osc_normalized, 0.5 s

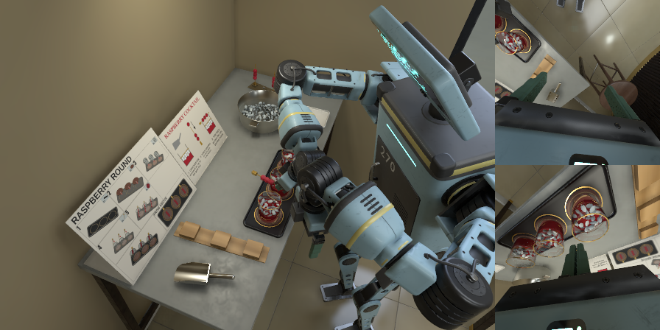R 413 -116 1012, 27 -37 -89, 80 60 0, 2. L 439 177 1188, 1 0 -100, 1 100 0, 110. Base. Camera 688 632 1970, -14 -66 -74, -98 20 1

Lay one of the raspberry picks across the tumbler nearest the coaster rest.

[-0.067, 0.201, -0.034, -0.101, -0.094, 0.457, 1.00, 0.000, 0.000, 0.000, 0.000, 0.000, 0.000, -0.99, 0.000, 0.000, 0.000]
